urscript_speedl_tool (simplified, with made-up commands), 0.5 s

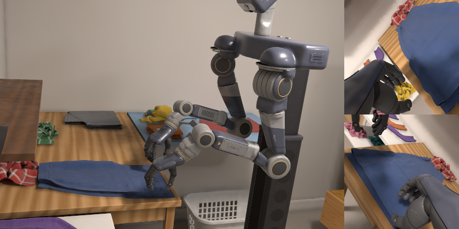R -1 606 1470, -3 100 -2, -75 -4 -66, 40, tips 15 19 124, 21 74 125, 4 74 125, -13 75 121, -28 77 109. L 11 606 1227, -8 100 -6, 100 8 2, 40, tips 14 -20 124, 21 -74 125, 4 -74 125, -12 -75 122, -27 -77 109. Base. Camera 1493, 2 27 96, 100 -9 0

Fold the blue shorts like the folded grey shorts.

right: speedl(in_tool([-0.074, -0.020, 0.021, -0.05, -0.02, 0.54]), a=5)
right: rq_move(149)
right: set_thumb([0.000, 0.000, 0.000])
right: set_index([0.000, 0.000, 0.000])
right: set_middle([0.000, 0.000, 0.000])
right: set_ring([0.000, 0.000, 0.000])
right: set_little([0.000, 0.000, 0.000])
left: speedl(in_tool([0.119, 0.066, 0.011, -0.01, 0.08, -0.22]), a=5)
left: rq_move(149)
left: set_thumb([0.000, 0.000, 0.000])
left: set_index([0.000, 0.000, 0.000])
left: set_middle([0.000, 0.000, 0.000])
left: set_ring([0.000, 0.000, 0.000])
left: set_little([0.000, 0.000, 0.000])
set_base([0.000, 0.000, 0.000])
